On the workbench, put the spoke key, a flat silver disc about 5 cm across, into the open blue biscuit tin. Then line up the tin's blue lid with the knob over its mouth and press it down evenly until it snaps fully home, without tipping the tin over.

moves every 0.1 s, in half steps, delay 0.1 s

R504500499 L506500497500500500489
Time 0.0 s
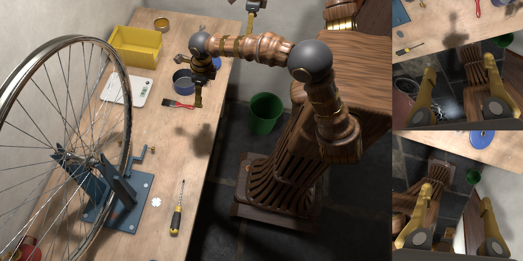C560 R548695478503600500524500597100e614635518 L500700403500600500524500597100e565619363

L498502488498502502500
L491510471492504503484
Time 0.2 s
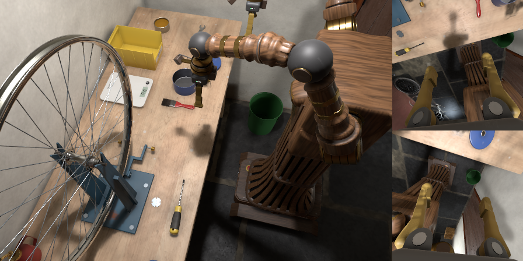C560 R548695478503600500524500597100e614635518 L500700403500600499524501597089e565619363

L478524443489506506500
L467536416485508507489
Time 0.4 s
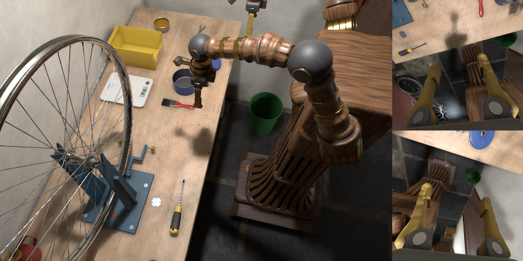C560 R548695478503600500524500597100e614635518 L498702399498600496526504597079e565620362

L460544397485508507500
L455548390483510507489
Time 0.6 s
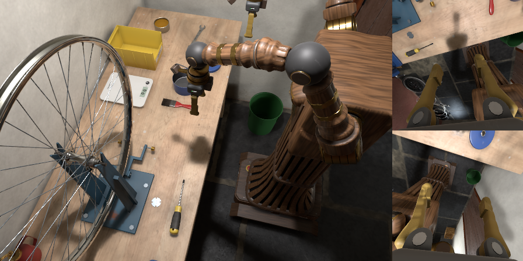C560 R548695478503600500524500597100e614635518 L494706390496600491528509595068e563620360

L454550386481510507500
L454550386481510509489
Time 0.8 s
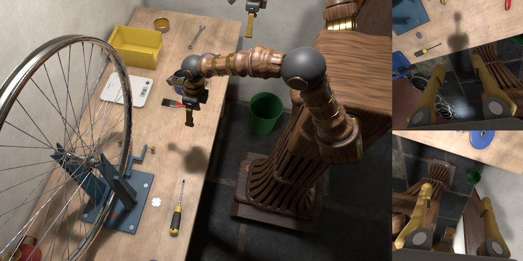C560 R548695478503600500524500597100e614635518 L489710380494599486531515594058e560621358

L454550386479510510500
L454548386479510510489
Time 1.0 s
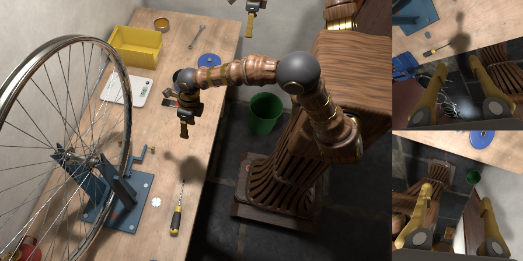C560 R548695478503600500524500597100e614635518 L485715369491598481533521592047e557623356

L452548386477512510500
L452550386477512510489
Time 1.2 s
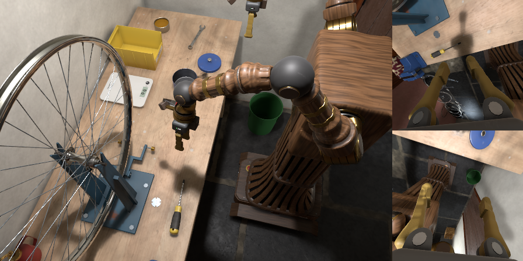C560 R548695478503600500524500597100e614635518 L480720359487596475536528589037e554625355

L450552387477512510500
L450556389479510510497
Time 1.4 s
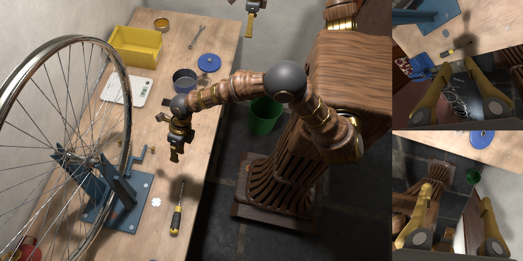C560 R548695478503600500524500597100e614635518 L475725349484594469538535586027e550628354

L447562395479510510500
L447570404481510509500
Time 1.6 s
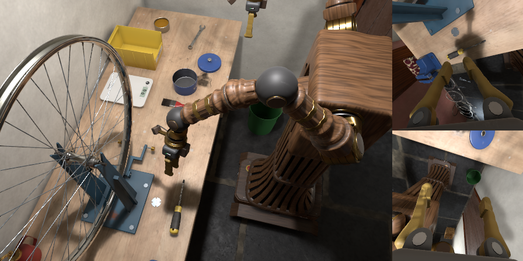C560 R548695478503600500524500597100e614635519 L471730339481591464540541582024e546632354

L445578414481510509500
L442588425481510509500e418616496
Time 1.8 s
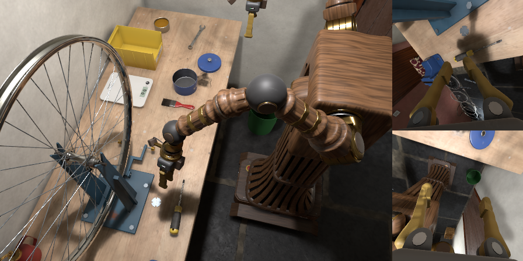C560 R548695478503600500524500597100e614635519 L465737331478589460541546578024e541638353

L443594441483510509500
L446600457483510509500
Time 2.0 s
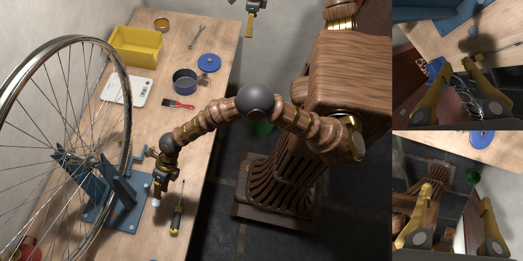C560 R548695478503600500524500597100e614635519 L460746325475586456543551575024e535647353

L452594472487508508500
L461584488
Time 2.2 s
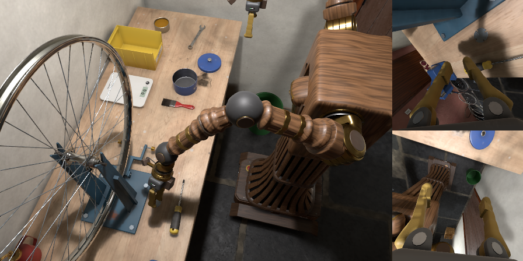C560 R548695478503600500524500597100e614635519 L455755322472583452544555571024e530656354

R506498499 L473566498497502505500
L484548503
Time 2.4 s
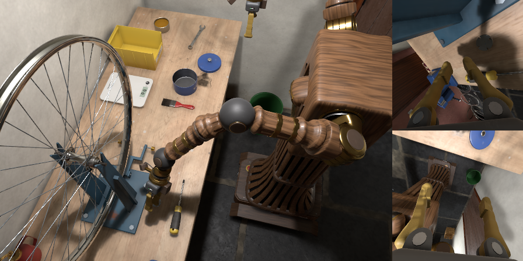C560 R548695478503600500524500597100e614635519 L451761321471582452544557570024e527663354

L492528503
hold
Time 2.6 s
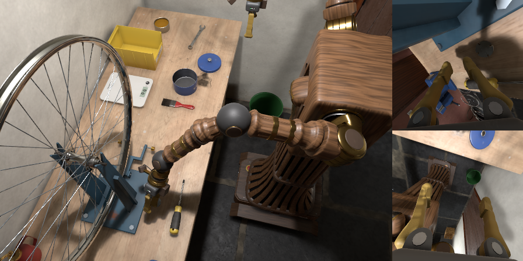C560 R548695478503600500524500597100e614635519 L450765322471582451543557570024e526667355

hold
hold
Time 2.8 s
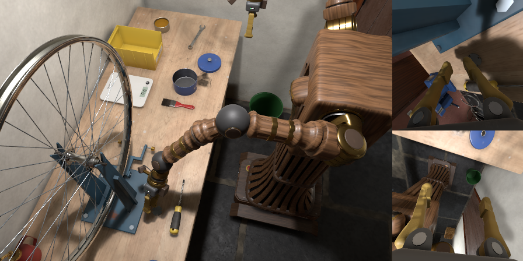C560 R548695478503600500524500597100e614635519 L450765322470582451543557570024e526667354

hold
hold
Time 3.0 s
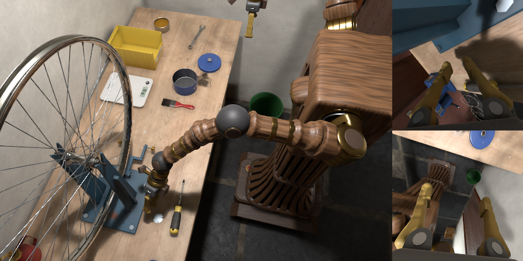C560 R548695478503600500524500597100e614635519 L450765322470582451543557570024e526667354

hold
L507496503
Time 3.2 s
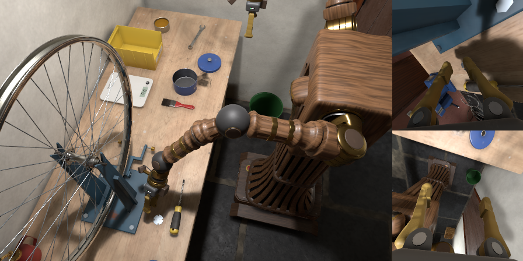C560 R548695478503600500524500597100e614635519 L450765322470582451543557570024e526667354

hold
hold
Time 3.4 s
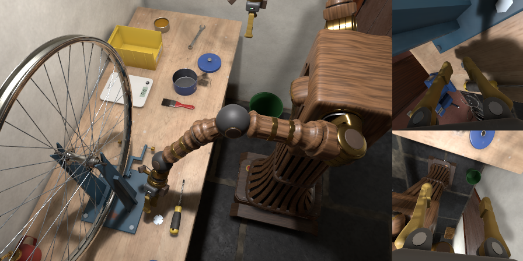C560 R548695478503600500524500597100e614635519 L450765322470582452543557570024e526667355

hold
L509502482498494500500
L512506461498486500500
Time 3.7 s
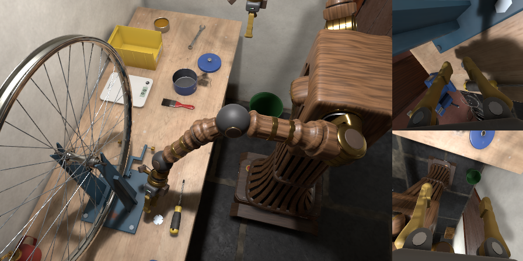C560 R548695478503600500524500597100e614635519 L450765322470582451543557570024e526667355

L517514432500480500500
L518518416500478500500
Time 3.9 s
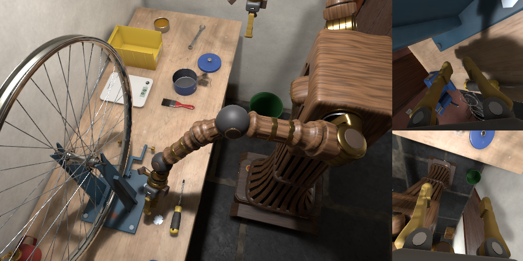C560 R548695478503600500524500597100e614635519 L451766318473582449539557572024e525669352

L520524413500478500500
L518528428500482500500
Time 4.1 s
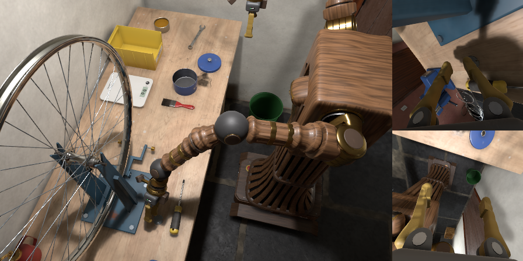C560 R548695478503600500524500597100e614635519 L452768310477582448534557575024e524672347

L515530455
L511530480
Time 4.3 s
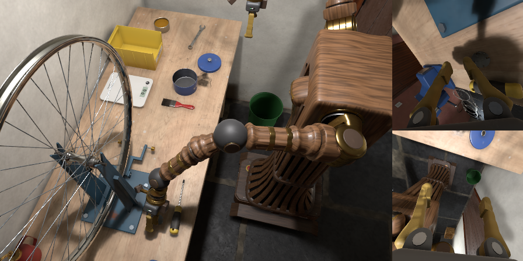C560 R548695478503600500524500597100e614635519 L453771303480582447530557577024e524675344

L507522495498498502500
L506514501
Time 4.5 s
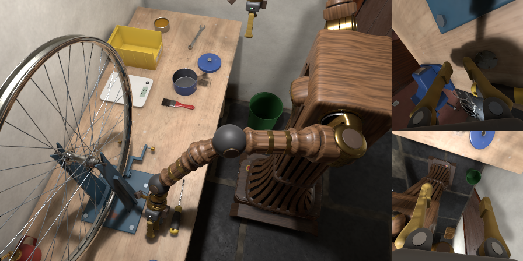C560 R548695478503600500524500597100e614635519 L453774302481582447529557577024e524678344

hold
L507502503500502500500
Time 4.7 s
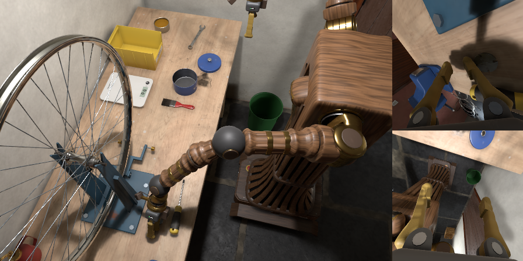C560 R548695478503600500524500597100e614635519 L453774302480582446528557577024e523678344

hold
hold
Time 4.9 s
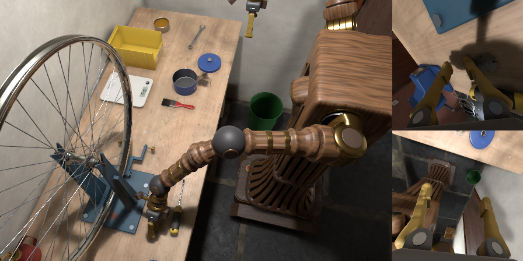C560 R548695478503600500524500597100e614635519 L453774302480582446529557577024e523678344

hold
L510500512
L515500526
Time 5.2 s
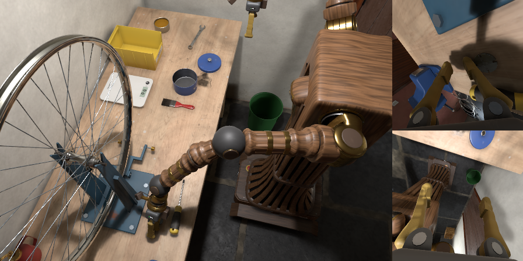C560 R548695478503600500524500597100e614635519 L453774302480582446529557577024e523678344

L520500543
L522500557
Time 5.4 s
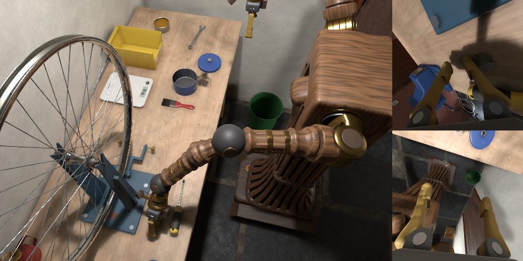C560 R548695478503600500524500597100e614635519 L454774305480582446528557577024e524677347

L525500563
L525500563
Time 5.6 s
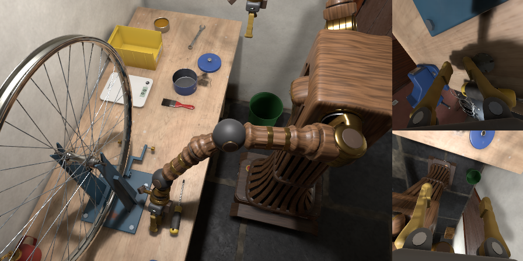C560 R548695478503600500524500597100e614635519 L456774310480582446529557577024e524675351

L527502562
L527500564
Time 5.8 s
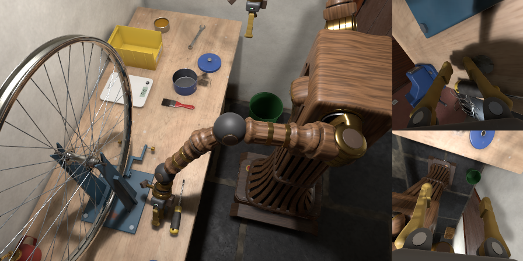C560 R548695478503600500524500597100e614635519 L457774315480582446529557577024e525674355

L527500564
L527500564
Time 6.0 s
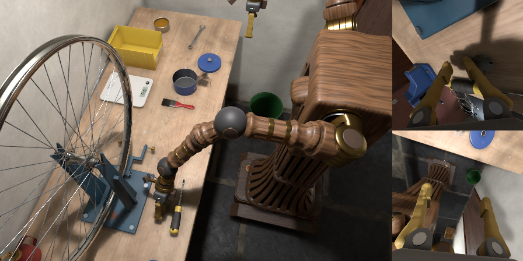C560 R548695478503600500524500597100e614635519 L459774321480582446529557577024e526673359

L527500562
L527500562
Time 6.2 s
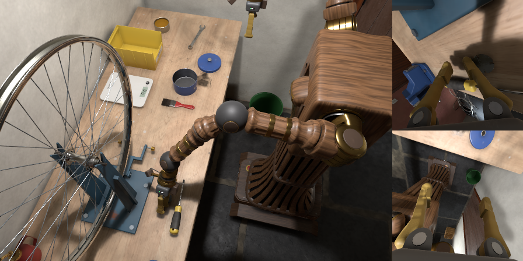C560 R548695478503600500524500597100e614635519 L461774326480582446529557577024e527672363

L527500560
L526500558e502526522
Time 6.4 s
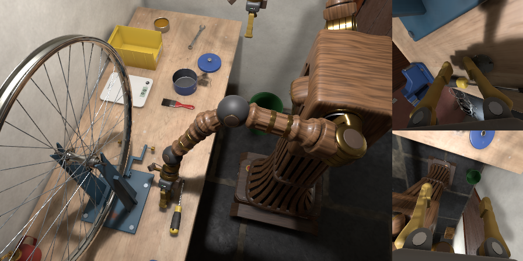C560 R548695478503600500524500597100e614635519 L463774331480582446529557577024e528671367

L526500554e501524516
L522500547
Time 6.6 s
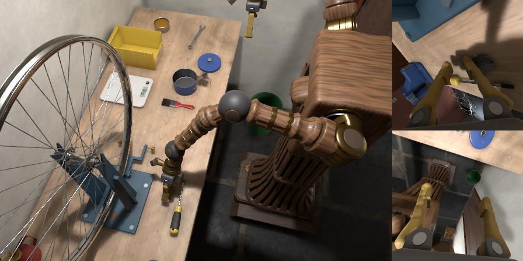C560 R548695478503600500524500597100e614635518 L465774336480582446529557577023e529670370

L519500537
L513500528
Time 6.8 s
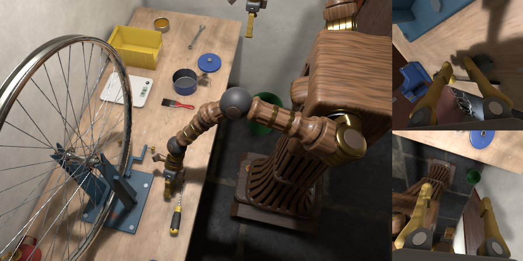C560 R548695478503600500524500597100e614635518 L466774340480582446529557577024e530670372

L511500516
hold
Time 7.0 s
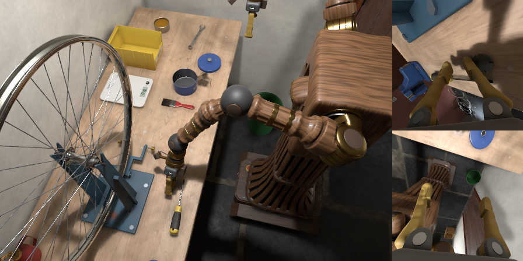C560 R548695478503600500524500597100e614635518 L467774342480582446529557577024e531670374

hold
hold
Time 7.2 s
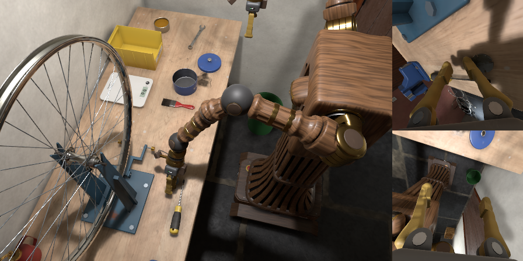C560 R548695478503600500524500597100e614635518 L467774342480582446529557577024e531670374

hold
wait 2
Le482528469
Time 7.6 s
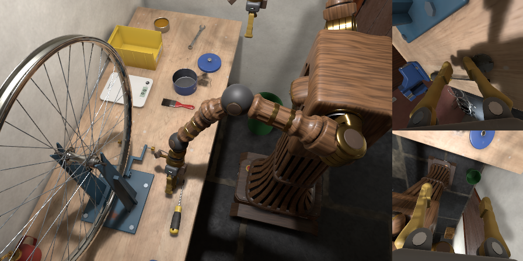C560 R548695478503600500524500597100e614635518 L467774342480582446529557577024e531670374

Le475528451
Le473526440
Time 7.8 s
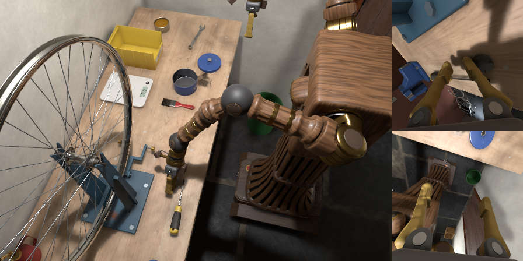C560 R548695478503600500524500597100e614635519 L467774342480582446529557577024e530669371

Le474526431
Le474532431
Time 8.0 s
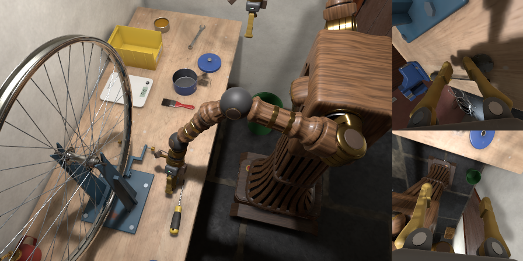C560 R548695478503600500524500597100e614635519 L467774342480582446529557577024e529668366

L504500499e476536431
L505500505e481538450
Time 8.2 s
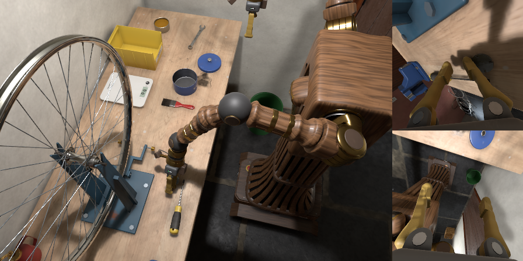C560 R548695478503600500524500597100e614635519 L467775342480582446529557577024e527668361

L509500517e486538478
L513500530500504502500e491536506
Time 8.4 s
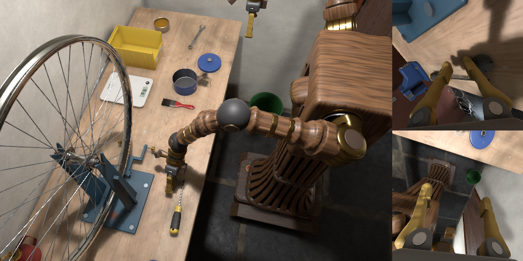C560 R548695478503600500524500597100e614635519 L468775343480582446529557577024e527668358

L518500546500508500500
L517500554500516500500
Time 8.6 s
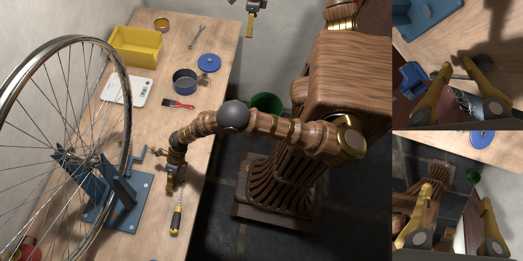C560 R548695478503600500524500597100e614635518 L468775345480582446529558576023e527667360

L516500558500524500500
L518500558502528500500
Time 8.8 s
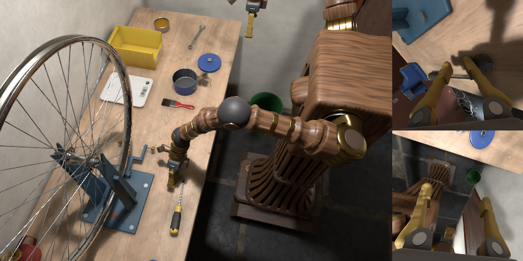C560 R548695478503600500524500597100e614635518 L470775350477582447533558575023e528666364

L520500559502530500500
L522500557502530500500
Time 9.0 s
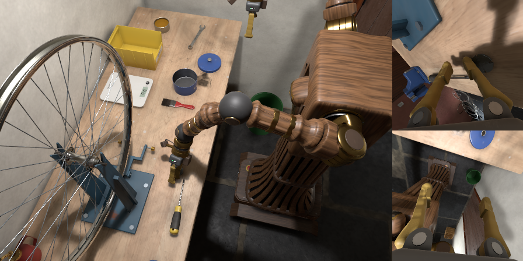C560 R548695478503600500524500597100e614635518 L471774355473582449539558572024e530665367

L522500557500530500500
L526500554500530500500e501516516
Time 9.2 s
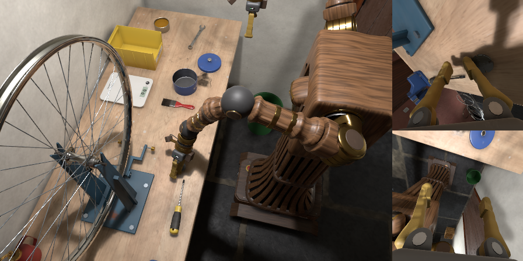C560 R548695478503600500524500597100e614635518 L472775360468582452546557568024e531664371

L528500554502530500500e500514512
L531500551502530500500e500512512
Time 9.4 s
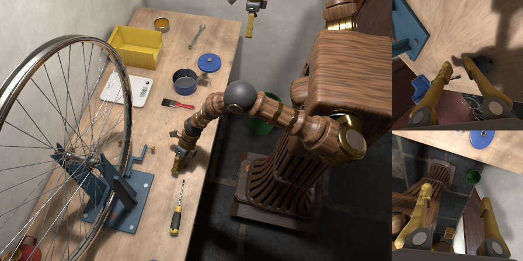C560 R548695478503600500524500597100e614635518 L474774365464582455552558563024e533662373

L533500551502530500500e503512520
L537500550500530500500
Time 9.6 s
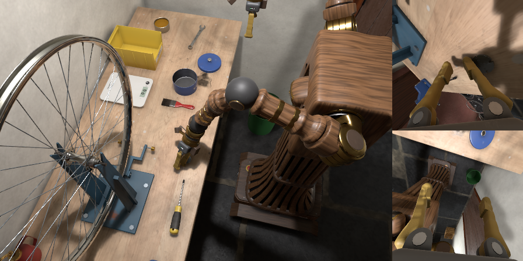C560 R548695478503600500524500597100e614635518 L476774369460582459557557558024e535661376

L539500548500530500500e505512519
L540500544500530500500e499510506
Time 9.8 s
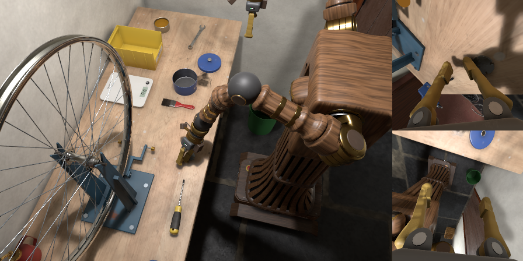C560 R548695478503600500524500597100e614635518 L479775374457582462563557553024e537659380

L542500544502528500500e490512492
L544500541502528500500e487510484
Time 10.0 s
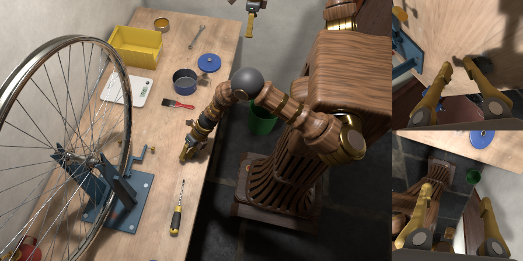C560 R548695478503600500524500597100e614635518 L482775378453582466567557547024e538658380

L545500537502528500500e484512478
L546500531500522500500e479518475
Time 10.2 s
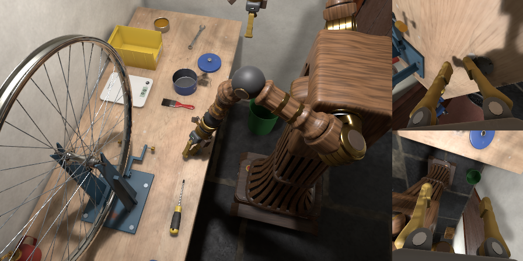C560 R548695478503600500524500597100e614635518 L486775381451582471571557541024e538657379

L545500525e483520485
L540500518
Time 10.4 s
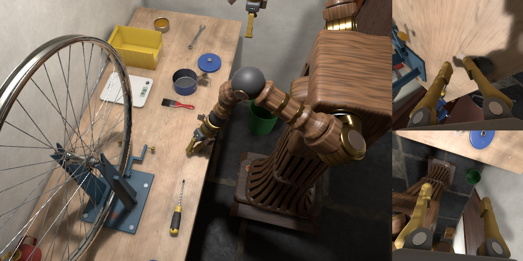C560 R548695478503600500524500597100e614635518 L490775385449582474574557536024e537657378

L532500511
L521500506
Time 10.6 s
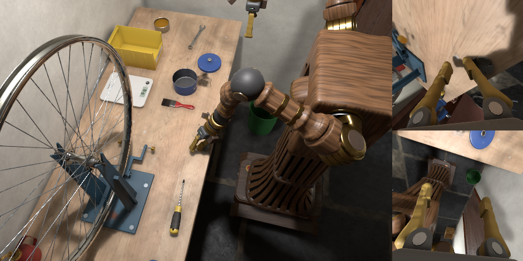C560 R548695478503600500524500597100e614635518 L493775386449582475574557536024e537657378

hold
L508500499
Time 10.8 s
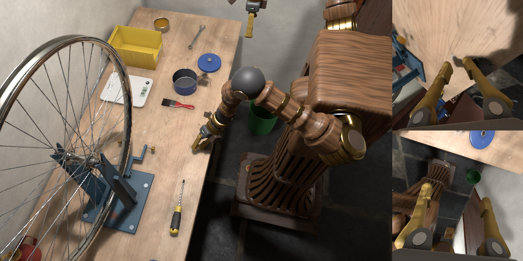C560 R548695478503600500524500597100e614635518 L494775387449582475574557536024e538657379

hold
hold
L512500500
